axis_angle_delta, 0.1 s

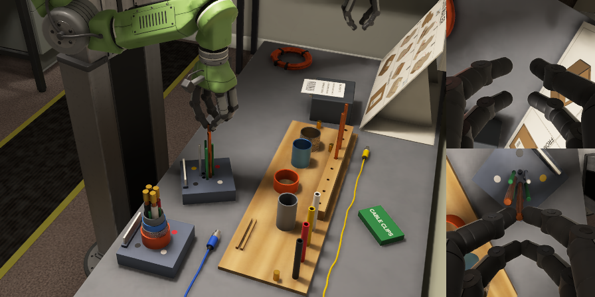R 296 -117 972, 0 0 -100, -100 8 0, 2, tips 18 -10 146, 18 8 147, -18 5 146, -18 -5 145. L 354 575 957, 0 -1 -100, 82 58 0, 15, tips 18 16 147, 18 -15 147, -18 -15 147, -18 15 147. Base. Camera 841 -904 1626, -44 66 -61, 83 55 0

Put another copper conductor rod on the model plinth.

right position: 0.0 0.0 -0.6; gripper: 0.0; thumb: 0.1 1.6 -0.8; index: -0.2 -2.3 -1.3; middle: 0.0 -2.1 -1.2; ring: 0.0 2.0 -1.2
left position: 0.0 0.0 0.0; gripper: 1.5; thumb: 0.0 0.1 -0.1; index: 0.0 0.0 0.0; middle: 0.0 0.0 0.0; ring: 0.0 0.0 0.0
base: 0.0 0.0 0.0
